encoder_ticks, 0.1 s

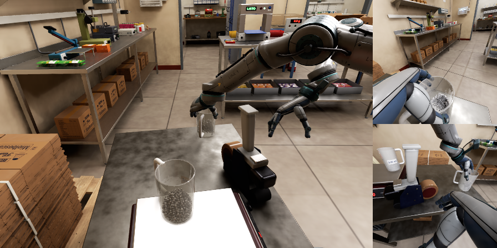R joints 98 39 66 131 37 51 -85, 380 77 867, -27 47 -84, 96 23 -18, 93, tips 15 -10 122, 21 103 119, 4 105 123, -13 105 119, -28 102 98. L joints 108 1 11 58 63 -26 -38, 723 39 840, -5 -51 -86, -100 10 0, 81, tips 14 -4 123, 21 -103 118, 3 -97 123, -13 -94 120, -28 -96 101. Torso joints 772. Camera 284 800 1265, 52 -71 -48, -82 -58 -2
3166,2494,2803,3534,2466,2629,1086,93,15,-10,122,21,103,119,4,105,123,-13,105,119,-28,102,98,3275,2057,2169,2708,2768,1757,1618,81,14,-4,123,21,-103,118,3,-97,123,-13,-94,120,-28,-96,101,772

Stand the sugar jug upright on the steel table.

3166,2494,2803,3534,2466,2629,1086,93,15,-10,122,21,103,119,4,105,123,-13,105,119,-28,101,98,3276,2059,2170,2710,2768,1758,1615,66,15,-21,122,21,-97,120,3,-89,124,-13,-93,121,-28,-96,102,772
